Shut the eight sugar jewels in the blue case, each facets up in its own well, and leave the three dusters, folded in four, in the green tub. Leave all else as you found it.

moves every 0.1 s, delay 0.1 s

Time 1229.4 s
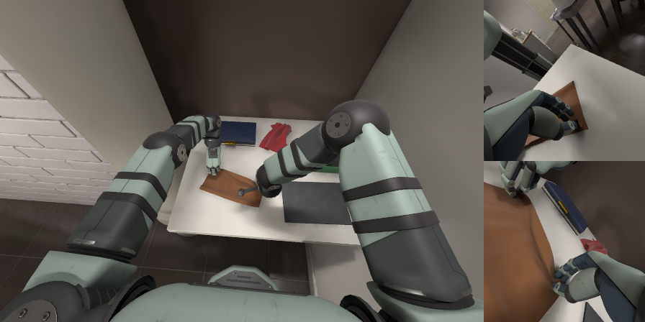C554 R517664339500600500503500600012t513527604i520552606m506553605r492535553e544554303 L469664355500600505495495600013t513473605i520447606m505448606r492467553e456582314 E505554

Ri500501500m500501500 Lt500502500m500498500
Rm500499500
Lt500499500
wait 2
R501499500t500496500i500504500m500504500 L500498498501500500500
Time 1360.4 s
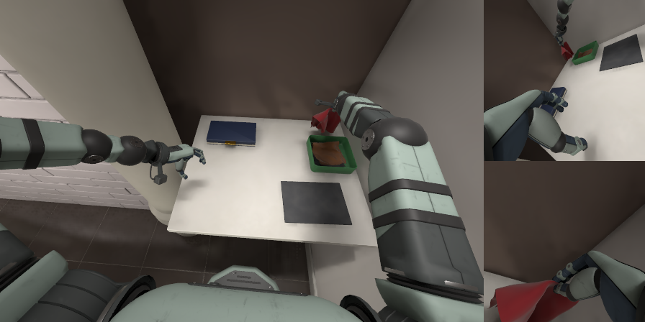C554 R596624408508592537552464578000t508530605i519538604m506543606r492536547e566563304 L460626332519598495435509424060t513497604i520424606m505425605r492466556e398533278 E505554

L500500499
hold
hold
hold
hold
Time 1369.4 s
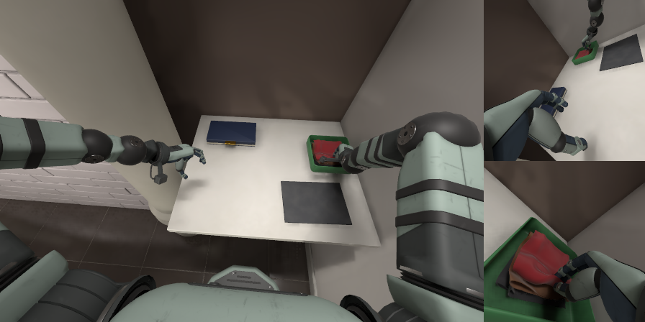C554 R600658368507597523542476588004t512531604i520547605m506549605r492535552e577557300 L460626332519598495435509424060t513497604i520424606m505425605r492466556e398533279 E505554

Rt500498500i500502500m500502500
Rm500499500
hold
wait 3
R500499498499499500500
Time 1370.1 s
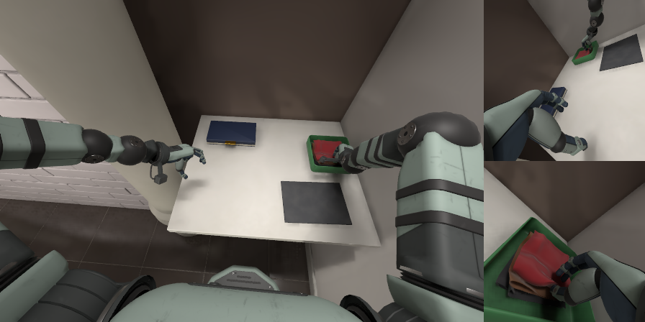C554 R600658368507597523542476587016t513525604i520554605m505553605r492534555e577557300 L460626332519598495435509424060t513497604i520424606m505425605r492466556e398533279 E505554

R499499497498499501500
R499499496497500502500
R499498495496501502500
R499497495495500502500
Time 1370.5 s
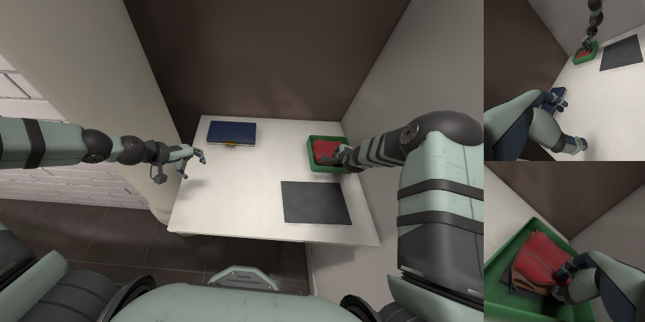C554 R599658367505598519542480589016t513525604i520554605m505553605r492534555e578556300 L460626332519598495435509424060t513497604i520424606m505425605r492466556e398533279 E505554

R498495494495500502500
R498493494494500502500
R498492494494500501500
R497490495494500500500
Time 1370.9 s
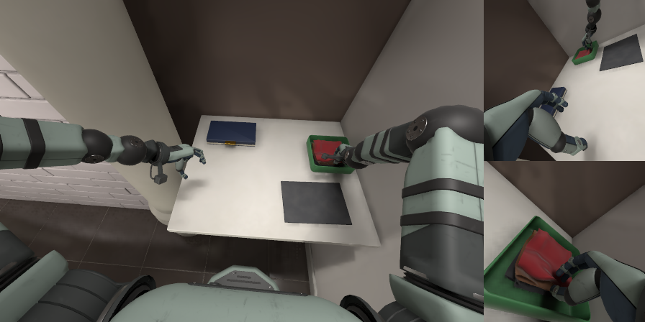C554 R598656365502599511543489590016t513525604i520554605m505553605r492534555e577553299 L460626332519598495435509424060t513497604i520424606m505425605r492466556e398533279 E505554

R497489495495501500500
R497486497495501500500
R496486497496501500500
R496485498496501499500
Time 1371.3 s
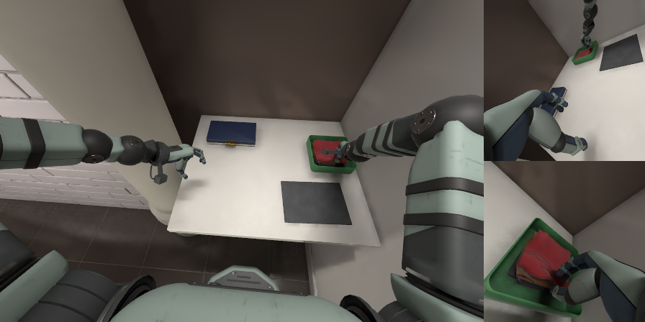C554 R597651363503600503544496590016t513525604i520554605m505553605r492534555e575548298 L460626332519598495435509424060t513497604i520424606m505425605r492466556e398533279 E505554

R497485499497501499500
R497486500498501499500
R498489499498501499500
R498491499498501499500
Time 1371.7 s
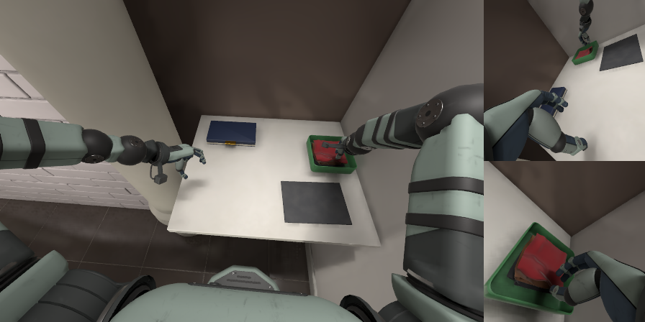C554 R595645363504600499545499589016t513525604i520554605m505553605r492534555e573543297 L460626332519598495435509424060t513497604i520424606m505425605r492466556e398533279 E505554

R499494499
R499496499
hold
hold
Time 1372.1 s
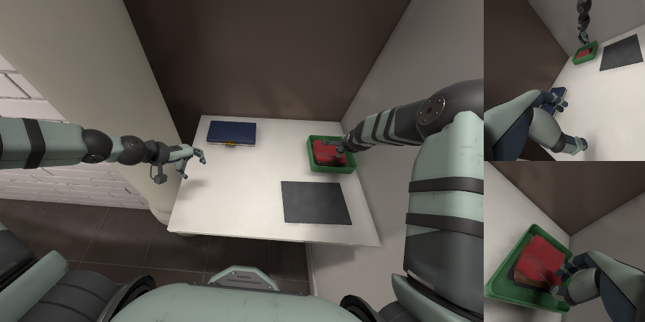C554 R595643363505600498546500589016t513525604i520554605m505553605r492534555e571541296 L460626332519598495435509424060t513497604i520424606m505425605r492466556e398533279 E505554

hold
R497496497t500496500i500504500m500504500
R492492495501499501500t500492500i500508500m500508500
R487487493502498501500t500490500i500510500m500511500
R483483491502497501500t500489500i500511500m500511500
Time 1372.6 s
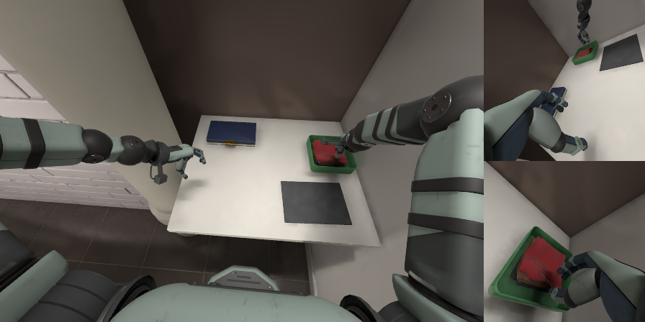C554 R592641362504600499545499589027t513520604i520559605m505559605r492534555e571539295 L460626332519598495435508424060t513497604i520424606m505425605r492466556e398533279 E505554

R478481488502496502500t500489500i500511500m500511500
R474480485503496502500t500488500i500511500m500511500
R472481483503496501500i500508500
R471484482502496500500
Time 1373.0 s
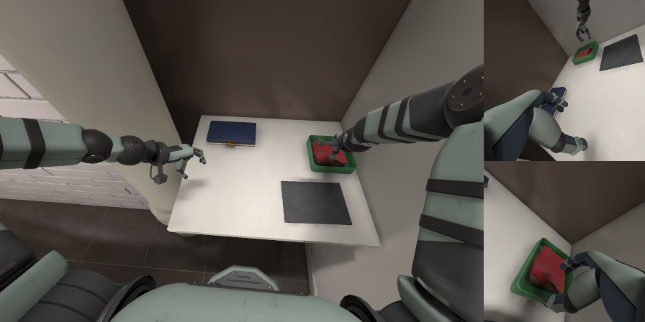C554 R582633357502600503540497592054t513506604i520573605m505573605r492534555e568530290 L460626332519598495435509424060t513497604i520424606m505425605r492466556e398533279 E505554

R470488481501496500500
R470490480501496500500
R470490479501496500500
R470490479501497500500
